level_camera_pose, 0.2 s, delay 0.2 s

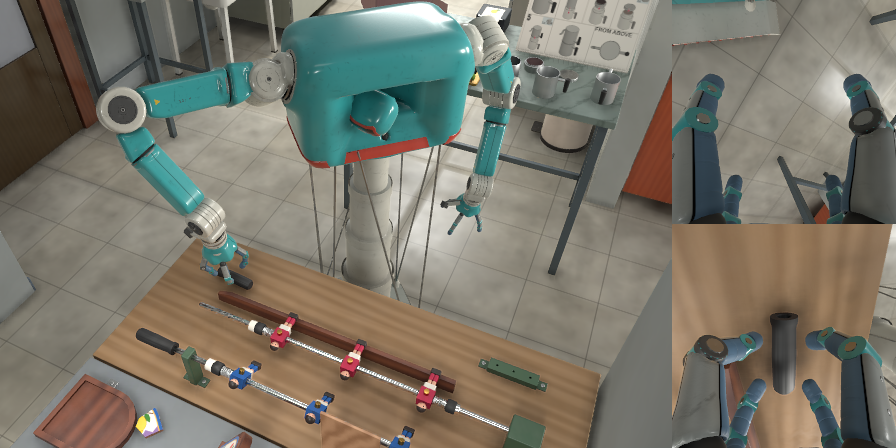R -290 1161 1019, 9 99 15, 96 -12 24, 56, tips 0 -34 123, 35 0 123, 0 35 123, -34 0 123. L 405 1445 1489, -10 94 32, -80 -27 54, 126, tips 0 73 123, 73 0 123, 0 -73 123, -73 0 123. Base. Camera 2032, -1 70 71, 100 1 0
R427790505509599515596488524056t500500500i500500500m500500500r500500500 L601861622490594532420473554126t500500500i500500500m500500500r500500500 B500500500

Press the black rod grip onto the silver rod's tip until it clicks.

R429798505509599514596488524056t500499500i501500500m500501501
